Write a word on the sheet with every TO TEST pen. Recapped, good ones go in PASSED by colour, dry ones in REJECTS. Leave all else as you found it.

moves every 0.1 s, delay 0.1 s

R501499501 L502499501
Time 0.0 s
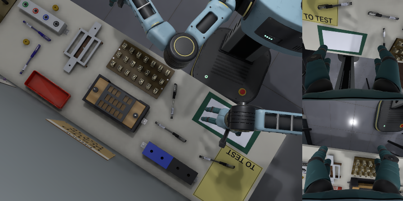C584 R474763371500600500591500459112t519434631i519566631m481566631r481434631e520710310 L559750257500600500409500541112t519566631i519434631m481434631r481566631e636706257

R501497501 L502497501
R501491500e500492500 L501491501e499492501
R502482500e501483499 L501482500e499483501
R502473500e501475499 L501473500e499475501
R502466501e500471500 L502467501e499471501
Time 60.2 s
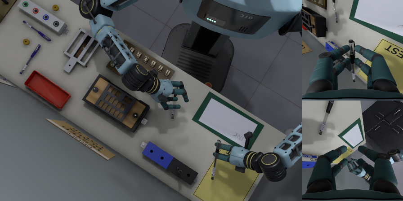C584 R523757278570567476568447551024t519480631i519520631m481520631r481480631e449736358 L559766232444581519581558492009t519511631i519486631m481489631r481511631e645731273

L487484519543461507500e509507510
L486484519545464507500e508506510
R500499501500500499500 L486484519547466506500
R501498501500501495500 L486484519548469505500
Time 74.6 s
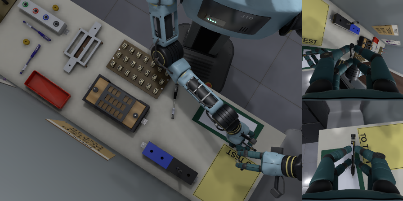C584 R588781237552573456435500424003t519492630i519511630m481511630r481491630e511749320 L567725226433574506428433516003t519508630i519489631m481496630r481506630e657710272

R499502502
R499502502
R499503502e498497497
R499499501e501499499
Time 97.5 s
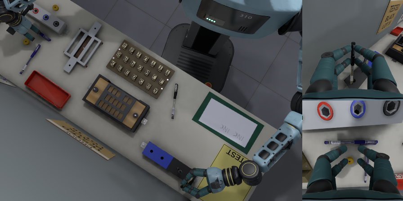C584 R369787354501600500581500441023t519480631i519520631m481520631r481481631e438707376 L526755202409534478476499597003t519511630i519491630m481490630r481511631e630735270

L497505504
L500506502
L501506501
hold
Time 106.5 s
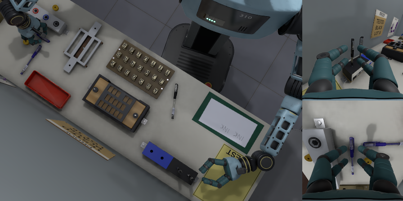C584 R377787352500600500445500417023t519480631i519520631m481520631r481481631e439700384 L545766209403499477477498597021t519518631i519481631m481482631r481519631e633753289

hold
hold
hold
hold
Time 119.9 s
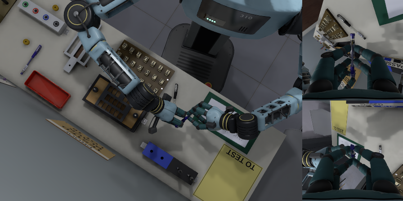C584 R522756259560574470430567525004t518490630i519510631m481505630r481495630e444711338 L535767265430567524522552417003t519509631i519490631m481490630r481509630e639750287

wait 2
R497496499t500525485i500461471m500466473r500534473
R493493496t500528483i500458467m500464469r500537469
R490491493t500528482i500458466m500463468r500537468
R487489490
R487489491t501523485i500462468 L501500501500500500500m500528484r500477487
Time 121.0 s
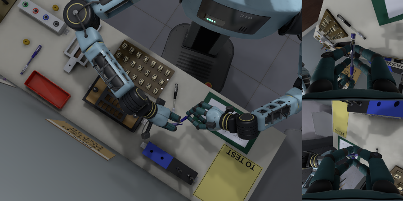C584 R515751254560574470430567525000t518496628i519505630m481505630r481495630e444709337 L535767265430567524521552417003t519510631i519490631m481489631r481509630e639750287

Rt500499503m500499501
Rt500501499i500493497m500494497r500506497
Rt500514492i500475486m500476486r500524486
Rt500516491i500472483m500473483r500527483
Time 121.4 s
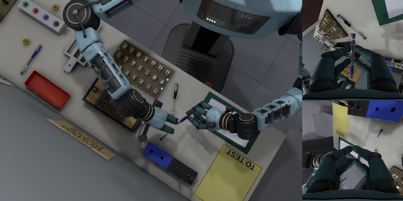C584 R514750253560574470430567525000t518494631i519507632m481507632r481494632e444709337 L535767265430567524521552417003t519510631i519490631m481489631r481509630e639750287

Rt500507496i500485491m500485491r500515491
Rt500493500i500505498m500504498r500496498
Rt500485501i500516500m500515500r500485500
Rt500486502m500515501r500484501
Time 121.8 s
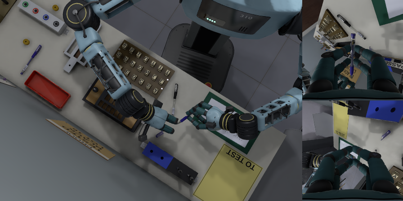C584 R514750253560574470430567525000t518491629i519506630m481507630r481493630e444709337 L535767265430567524521552417003t519510631i519490631m481489631r481509630e639750287

Rr500488501
hold
Rt500499500i500502500m500502500
hold
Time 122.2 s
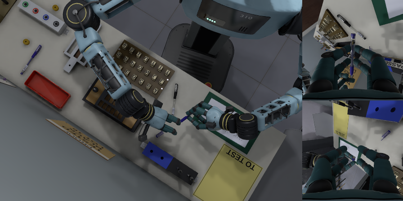C584 R514750253560574470430567525025t518479631i519520631m481520631r481480631e444709337 L535767265430567524521552417003t519510631i519490631m481489631r481509630e639750287

hold
Rt500501500i500499500m500499500r500501500 L505503503502498499500t500478488i500531480m500531479r500473482
R501500501501500500500 L509506505505494498500t500476487i500534477m500534477r500470480
R500505500504501502500 L510507503514483495500t500476486i500534476m500535476r500469479
R498512498510503505500 L509505498524471491500m500534476
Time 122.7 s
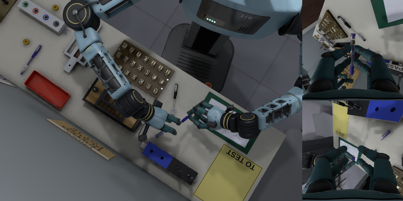C584 R514750253560574470430567525023t518480631i519520631m481520631r481480631e444709337 L537769266430567524526555420003t519510631i519490631m481490630r481509630e641750288

R496523496518507509500 L508504494532462489500
R494533493525511513500 L507504492537457488500
R493540491529514518500 L507504491538454489500
R492544491531516521500 L507504492539453489500
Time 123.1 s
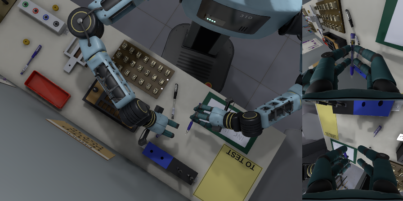C584 R512760251548587486427548548023t518480631i519520631m481520631r481480631e450708327 L540770264430569517563571470003t519509631i519490631m481490630r481509630e642752292

R492545491530517523500 L508504492539453491500
R493546492528517524500 L508504492539452492500e494510514
R494543493521513520500 L508504492539452493500e493511515
R496540495514509515500 L507504492538452494500e491512515
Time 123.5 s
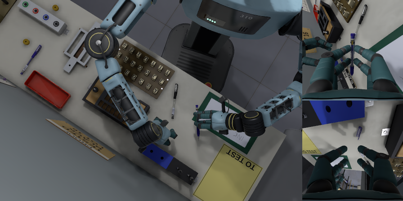C584 R509774249528596508429515569023t518480631i519520631m481520631r481480631e460709315 L542772261430571511570565530003t519509631i519490631m481490630r481509630e642754295

R497535498508505509500 L507504492538452495500
R499530500504503505500 L506504492538451496500
R499519501 L507504492538452497500
L506504493536454498500
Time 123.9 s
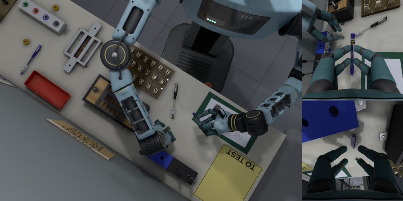C584 R508786248518597517433500575023t518480631i519520631m481520631r481480631e471714308 L544773257431572503534529589003t519509631i519490631m481490630r481509630e638759301

R500503502 L505507494529463499500
L504511496520473499500
L503515498512484499500
L502516499506491500500
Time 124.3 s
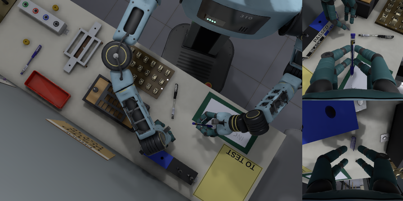C584 R508787248518597517433500575023t518480631i519520631m481520631r481480631e471714308 L546776255432573499502503600003t519509631i519490631m481490630r481509630e636761305

L501512500
L500506501
hold
hold
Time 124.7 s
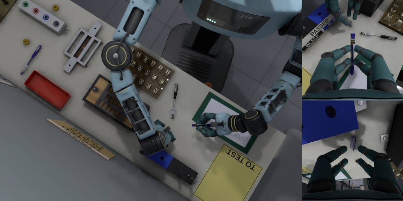C584 R508787248518597516433500575023t518480631i519520631m481520631r481480631e471714308 L546780255432573498497500600003t519509631i519490631m481490630r481509630e636762307

hold
L500500501
L500501501
L500502501
L500502501
L500503501
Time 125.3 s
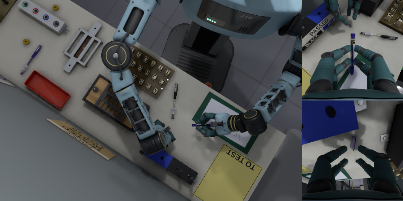C584 R508787248518597516433500575023t518480631i519520631m481520631r481480631e471714308 L546780255432573498497500600003t519509631i519490631m481490630r481509630e636762308

hold
L501503501
L501503501
hold
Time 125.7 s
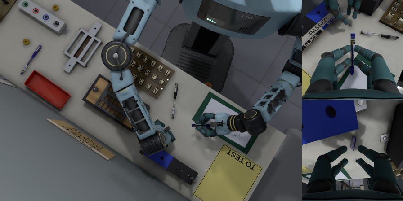C584 R508787248518597516433500575023t518480631i519520631m481520631r481480631e471714308 L546781255432573498497500600003t519509631i519490631m481490630r481509630e636762308

L500503501
L500499501
hold
hold
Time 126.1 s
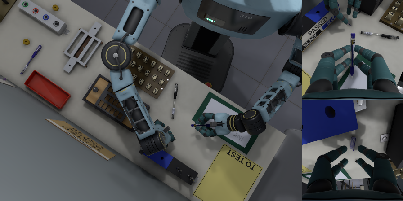C584 R507787248518597516433500575023t518480631i519520631m481520631r481480631e471714308 L546782255432573498497500600003t519509631i519490631m481490630r481509630e636762308

L501499501
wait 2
L500500501
L501501501500499500500
L502501504
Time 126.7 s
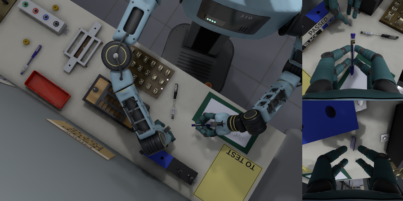C584 R508787248518597516433500575023t518480631i519520631m481520631r481480631e471714308 L546781255432573498497500600003t519509631i519490631m481490630r481509630e636762308

L504500506
L505500509
L505500509
L505500510
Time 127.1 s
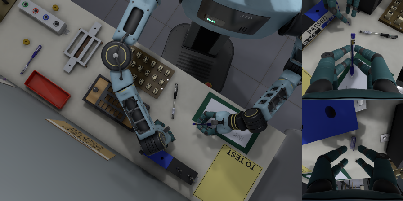C584 R508787248518597516433500575023t518480631i519520631m481520631r481480631e471714308 L547782256432573497496500600003t519509631i519490631m481490630r481509630e637762309

L505499509
L504497507
L502496505
L497496504
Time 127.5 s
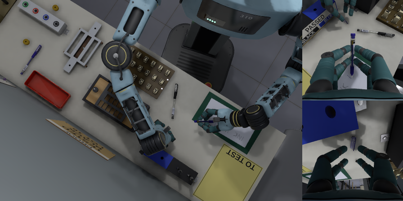C584 R508787248518597516433500575023t518480631i519520631m481520631r481480631e471714308 L549781259432573497496500600003t519509631i519490631m481490630r481509630e639762312

L493497503
L493500503
L495503501
L497503498
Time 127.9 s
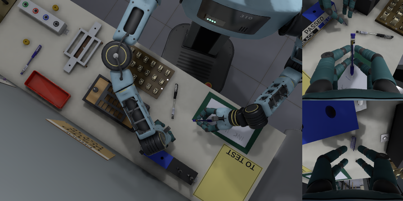C584 R508787248518597516433500575023t518480631i519520631m481520631r481480631e471714308 L547781260432573497496500600003t519509631i519490631m481490630r481509630e638762311

L496502495
L495501493
L494500492
L494500491
